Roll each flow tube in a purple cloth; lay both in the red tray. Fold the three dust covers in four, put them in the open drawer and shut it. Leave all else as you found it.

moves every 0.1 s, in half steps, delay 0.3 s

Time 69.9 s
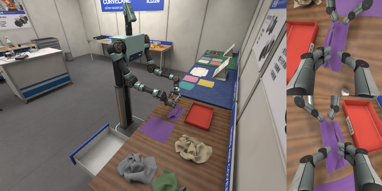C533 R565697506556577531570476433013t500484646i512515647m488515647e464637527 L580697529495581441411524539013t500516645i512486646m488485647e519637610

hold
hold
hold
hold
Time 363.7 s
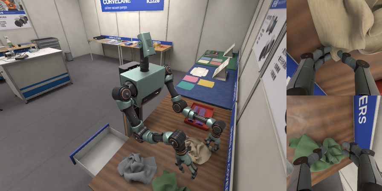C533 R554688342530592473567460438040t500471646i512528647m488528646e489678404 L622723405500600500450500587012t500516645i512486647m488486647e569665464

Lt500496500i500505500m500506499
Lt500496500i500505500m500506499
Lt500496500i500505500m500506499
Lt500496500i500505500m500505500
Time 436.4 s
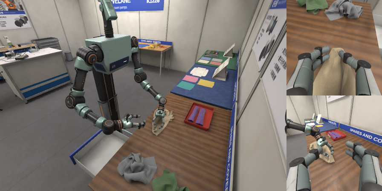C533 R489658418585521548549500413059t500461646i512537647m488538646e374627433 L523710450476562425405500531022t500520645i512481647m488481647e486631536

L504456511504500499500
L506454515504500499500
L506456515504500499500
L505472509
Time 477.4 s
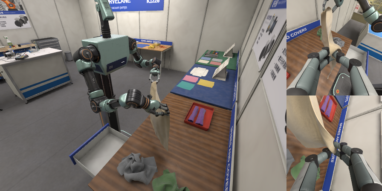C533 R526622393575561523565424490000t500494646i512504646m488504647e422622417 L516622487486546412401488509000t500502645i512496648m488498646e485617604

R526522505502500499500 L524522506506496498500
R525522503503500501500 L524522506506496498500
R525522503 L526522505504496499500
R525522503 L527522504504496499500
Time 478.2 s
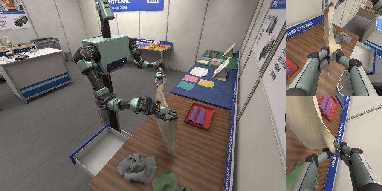C533 R540633394575562525566426488000t500494646i512504646m488504647e433621423 L529633489492552415401490504000t500502645i512496648m488498646e485620600

hold
hold
hold
R497498499
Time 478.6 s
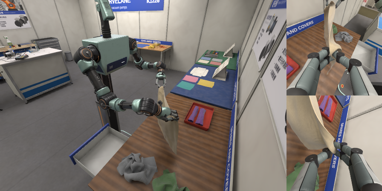C533 R541634394574562525566426488000t500494646i512504646m488504647e434620423 L530634489492553416401490503000t500502645i512496648m488498646e486621599

hold
R497496499
hold
hold
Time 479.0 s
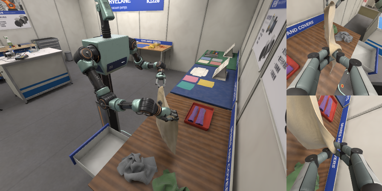C533 R541634394574562525566426488000t500494646i512504646m488504647e434620423 L530634489492553416401490503000t500502645i512496648m488498646e486621598

hold
hold
hold
hold
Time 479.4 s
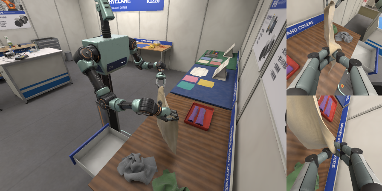C533 R541634394574562525566426488000t500494646i512504646m488504647e434620423 L530634489492553416401490503000t500502645i512496648m488498646e486621598

hold
hold
hold
hold
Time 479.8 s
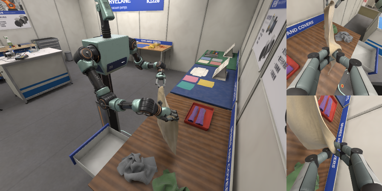C533 R541634394574562525566426488000t500494646i512504646m488504647e434620423 L530634489492553416401490503000t500502645i512496648m488498646e486621598

hold
hold
hold
hold
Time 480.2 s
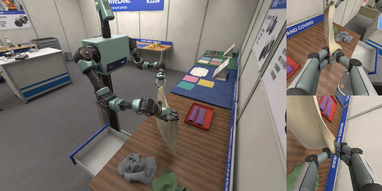C533 R541634394574562525566426488000t500494646i512504646m488504647e434620423 L530634489492553416401490503000t500502645i512496648m488498646e486621598

hold
hold
hold
hold
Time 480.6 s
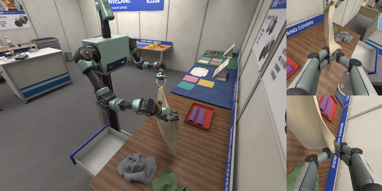C533 R541634394574562525566426488000t500494646i512504646m488504647e434620423 L530634489492553416401490503000t500502645i512496648m488498646e486621598

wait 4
B501501500
B508505500
B519514500
B532523500
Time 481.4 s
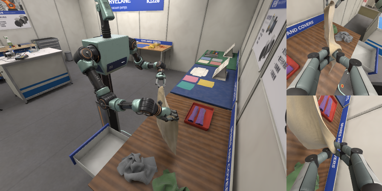C533 R541634394574562525566426488000t500494646i512504646m488504647e434620423 L530634489492553416401490503000t500502645i512496648m488498646e486621598

B539529501
B541530501
B535525500
B526518500
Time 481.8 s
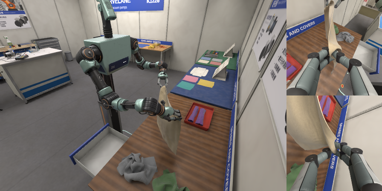C533 R548633394575561525565425488000t500494646i512504646m488504647e444620423 L537634489493553416400491503000t500502645i512496648m488498646e495621598

L477490501 B512508500
hold
hold
hold
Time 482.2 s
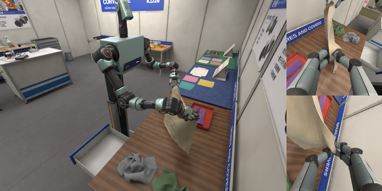C533 R573635396574563525567427488000t500494646i512504646m488504647e463620424 L562636490492553416401489503000t500502645i512496648m488498646e514620600

R509502501500500500500
hold
R509502501
hold
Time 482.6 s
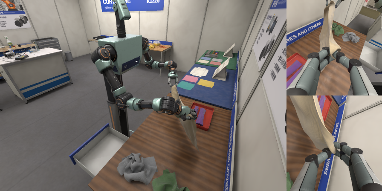C533 R567633395575562525566425488000t500494646i512504646m488504647e463620424 L557634490493553416400491503000t500502645i512496648m488498646e514620600

hold
hold
hold
hold
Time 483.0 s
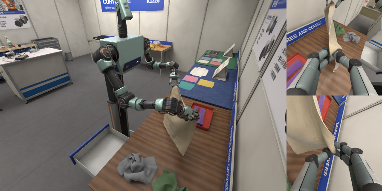C533 R571635395574562525566426488000t500494646i512504646m488504647e463620424 L560635490492553416401490503000t500502645i512496648m488498646e515621600

hold
R490514502496500501500 L490514502499504503500
R474526504491498505500 L474528506500508504500
R465532505490498506500 L467532509500510506500
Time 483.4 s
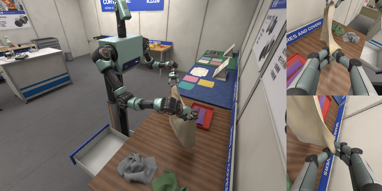C533 R569634395574562525566426488000t500494646i512504646m488504647e463620424 L559634490493553416400490503000t500502645i512496648m488498646e514620600

R465532505491498505500 L467532509502510506500
R466532500493498505500 L467530502501508504500
R464532497493500505500 L464530497501508504500
R464532495494500507500 L464532497501506504500
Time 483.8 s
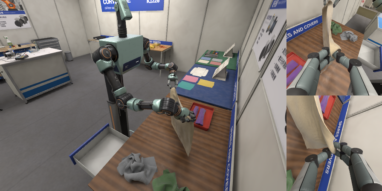C533 R566639396572565523568427492000t500494646i512504646m488504647e460623426 L555640491487553416401487508000t500502645i512496648m488498646e511622599

R462532496496498506500 L462532496501506504500
R461530498496498506500 L460530496501506504500
R461528498494500507500 L461530498501506504500
R463530497494500507500 L463532497501506504500
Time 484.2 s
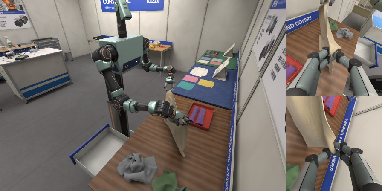C533 R559647395569569520571430496000t500494646i512504646m488504647e454626428 L548647491480553418402484513000t500502645i512496648m488498646e504626596

R466528496495498504500t500526484 L467528498501504504500
R478518498 L478518498
R491504499 L491504499501502502500
hold
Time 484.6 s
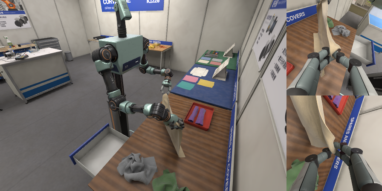C533 R550654395566573517574433499000t500494646i512504646m488504647e448628428 L540654490475553419403481517000t500502645i512496648m488498646e495629591

hold
hold
hold
R499496503
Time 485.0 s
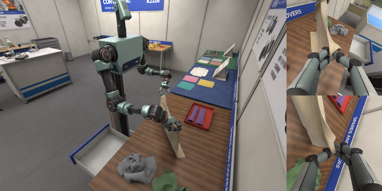C533 R547657394565574517575434501000t500494646i512504646m488504647e445629428 L537657490473553420404480518000t500502645i512496648m488498646e493630589

hold
R499498503
hold
hold
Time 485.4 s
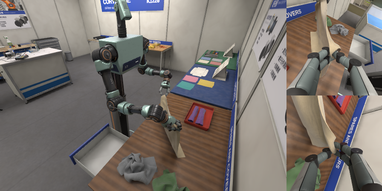C533 R548656394565574517575434501000t500494646i512504646m488504647e445629428 L537657490473553420404480519000t500502645i512496648m488498646e493630589

hold
hold
hold
hold
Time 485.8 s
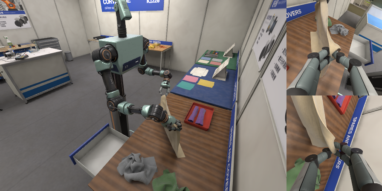C533 R548656395565574517575434501000t500494646i512504646m488504647e445629428 L537657490473553420404480519000t500502645i512496648m488498646e493630589

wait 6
R485510499499500503500 L485512499498502501500
R471524498497500503500 L473526498
R467530498495500504500 L467530498499504503500
R467528498495500504500 L465528499499506503500
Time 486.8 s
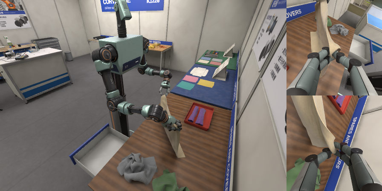C533 R548657394565574517575434501000t500494646i512504646m488504647e445629428 L537657490473553420404480519000t500502645i512496648m488498646e493630589

R467528498495500504500 L467530498499504503500
R467530498 L469532497500504504500
R469528497496498501500 L471530498499504503500
R469528497495498504500 L471528498499504503500
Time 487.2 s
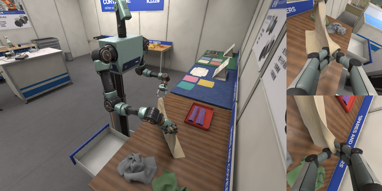C533 R541664394562577515577437503000t500494646i512504646m488504647e440631429 L530664489470552420405478522000t500502645i512496648m488498646e486631585

R471528498496500506500 L471528498499504503500
R476528499 L474530499496504501500
R476530499500500504500 L476530499496504501500
R476528499500500504500 L478528498496504501500
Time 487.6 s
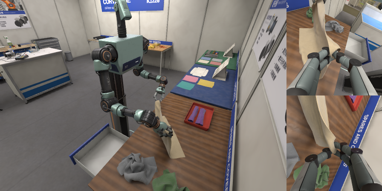C533 R534670393560579513579439505000t500494646i512504646m488504647e434632430 L523671488466550420406476525000t500502645i512496648m488498646e480632582

R478526500498500505500 L478528498496504501500
R478526500 L478526500496502501500
R486516501 L486516501496502501500
hold
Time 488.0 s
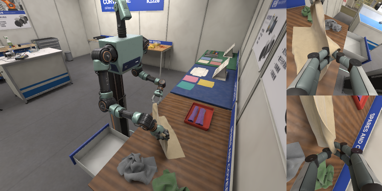C533 R529677392558581512581441505000t500494646i512504646m488504647e430632430 L518677487463547420407476529000t500502645i512496648m488498646e476632579

hold
hold
hold
hold
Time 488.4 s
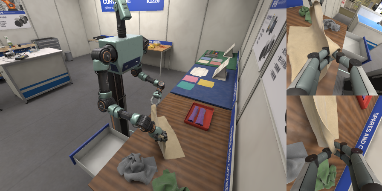C533 R527680392557582512582442506000t500494646i512504646m488504647e428632431 L516680487462545419408476530000t500502645i512496648m488498646e475632577

L501498502
hold
hold
R498498501
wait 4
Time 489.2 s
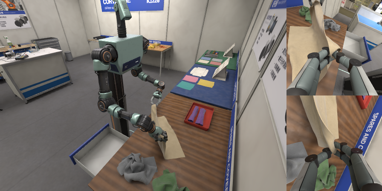C533 R527680392557582512582442506000t500494646i512504646m488504647e428632431 L516680487462545419408476530000t500502645i512496648m488498646e475632577

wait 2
R499496503 L499498503
Re501512497 Le497512503
Re500520494 Le498520505
R498496501e499526492 Le497526508
Re501528491 L498496501e497528508
Re501532491 Le497532508
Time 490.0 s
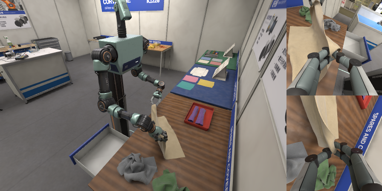C533 R527680392557582512582442506000t500494646i512504646m488504647e428633431 L516680487462545419408476530000t500502645i512496648m488498646e475633578

Re500534489 Le499536509
Re502536489 Le500538511
Re502536489 Le502538510
Re502536489 Le504538509
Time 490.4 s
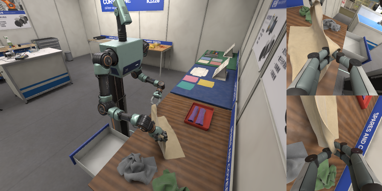C533 R527680392557582512582443506000t500494646i512504646m488504647e428639429 L516680487462546419408476530000t500502645i512496648m488498646e474639579

Re504534488 Le503536507
Re504530488 Le505532507
R498500501e505524490 Le505528507
Re505520492 L499500503e504524505
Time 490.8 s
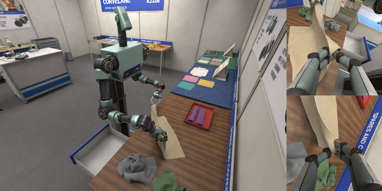C533 R527680392557582511582442506000t500494646i512504646m488504647e427647427 L516680487462546420408476530000t500502645i512496648m488498646e474648581

Re504516494 Le503518503
hold
hold
hold
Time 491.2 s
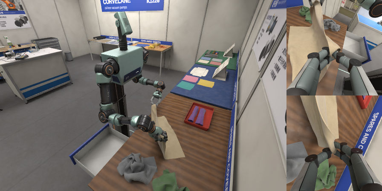C533 R527680392557582511582443506000t500494646i512504646m488504647e428653424 L516680487462546420408476530000t500502645i512496648m488498646e475654583

hold
hold
hold
hold
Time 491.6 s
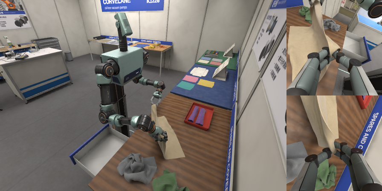C533 R527680392557582511582443506000t500494646i512504646m488504647e428654424 L516680487462546420408476530000t500502645i512496648m488498646e475655583

R503508503497500503500 L498512501
R510516503494498507500 L496526501502500499500
R511518502494498507500 L496530501504498500500
R512520504494500507500 L498528501
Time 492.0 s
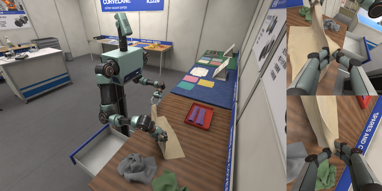C533 R527680392557582512582443506000t500494646i512504646m488504647e428654424 L516680487462546420408476530000t500502645i512496648m488498646e475655583

R519522504493500505500 L507528502506496504500
R528524506493500505500 L521528505509494507500
R533524507495500504500 L528528506510494509500
R534526506495500504500 L528528506508494510500
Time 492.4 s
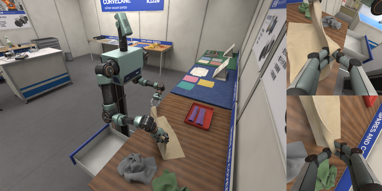C533 R529685392553585509584447509000t500494646i512504646m488504647e433655428 L516686487462547420408475529000t500502645i512496648m488498646e474655581

R534528504493500505500 L527528504508492510500
R532526505493500505500 L525526503509492507500
R530524505495500504500 L525526503509494507500
R530524505495502504500 L526528505510494509500
